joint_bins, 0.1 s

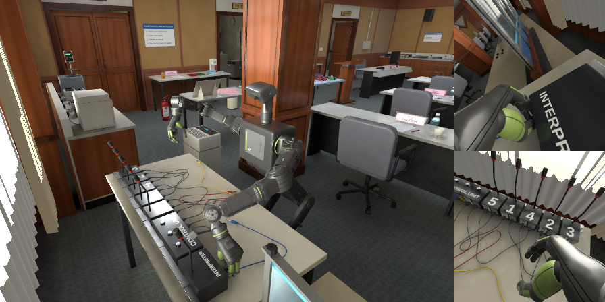R joints 136 80 -111 105 -68 89 -141, 379 -340 1080, -34 36 -87, 93 0 -36, 44, tips 15 17 124, 24 76 125, 7 77 125, -10 41 66, -21 39 60. L joints 91 36 -113 54 -110 89 -61, 583 446 843, 1 1 -100, 13 -99 -1, 4, tips 13 -37 124, 25 -56 126, 6 -56 126, -10 -43 56, -22 -42 51. Torso joints 363. Base. Camera 984 1023 1642, -52 -75 -40, -82 57 0

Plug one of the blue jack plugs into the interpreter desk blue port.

128 128 128 128 128 128 128 119 128 128 128 128 128 128 128 128 128 128 128 128 128 128 128 129 132 128 135 127 129 130 0 128 128 128 128 128 128 128 128 128 128 128 128 128 128 128 128 128 128 128
